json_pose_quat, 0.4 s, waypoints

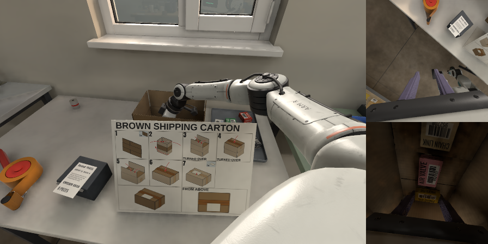R 660 -305 34, 35 33 -87, -69 73 0, 74. L 389 279 337, 0 0 -100, 2 -100 0, 49. Base. Head -38 40. Camera 137 -52 578, 60 -47 -65, -61 -79 0
{"right": {"position": [0.660, -0.305, 0.034], "rotation": [0.233, -0.358, 0.900, 0.093], "gripper": 0.074}, "left": {"position": [0.389, 0.279, 0.337], "rotation": [0.000, 1.000, 0.009, 0.001], "gripper": 0.049}, "base": [0.000, 0.000, 0.000], "head": [-0.659, 0.702]}

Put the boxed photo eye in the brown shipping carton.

{"right": {"position": [0.660, -0.305, 0.028], "rotation": [0.232, -0.357, 0.900, 0.094], "gripper": 0.087}, "left": {"position": [0.389, 0.280, 0.336]}}
